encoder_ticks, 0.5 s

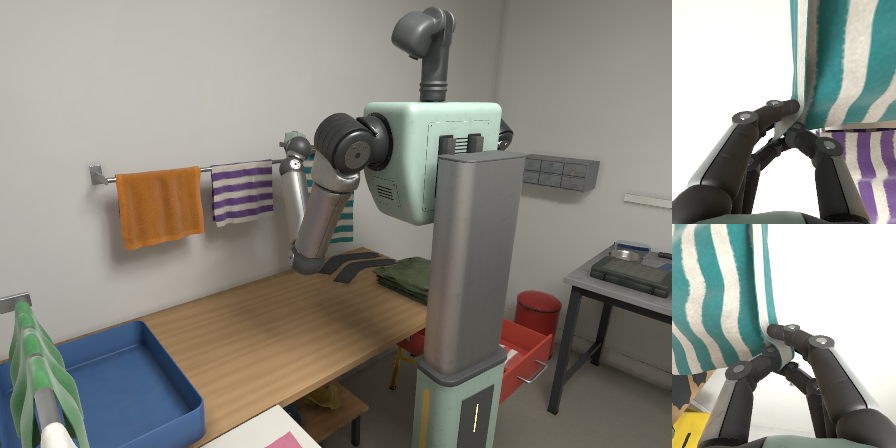R joints 39 20 -27 137 -65 -93 103, 586 -98 1387, 98 4 -18, 18 -9 98, 0, tips 0 0 143, 23 -9 142, 0 13 150, -23 -12 139. L joints 20 4 -9 125 -24 -53 18, 660 81 1387, 93 -36 -4, 1 15 -99, 0, tips 0 0 142, 23 7 143, 0 -12 150, -23 11 140. Torso joints 935. Base. Camera -687 726 1550, 81 -50 -30, -52 -85 1
2492,2273,1737,3605,1310,995,3221,0,0,0,143,23,-9,142,0,13,150,-23,-12,139,2276,2099,1946,3473,1778,1450,2252,0,0,0,142,23,7,143,0,-12,150,-23,11,140,935,0,0,2048

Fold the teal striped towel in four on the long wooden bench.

2427,2282,1661,3601,1303,903,3294,0,0,22,127,23,-14,139,0,-14,138,-23,-12,139,2274,2103,1984,3414,1579,1431,2377,1,0,-22,127,23,15,138,0,13,138,-23,11,140,936,0,0,2048
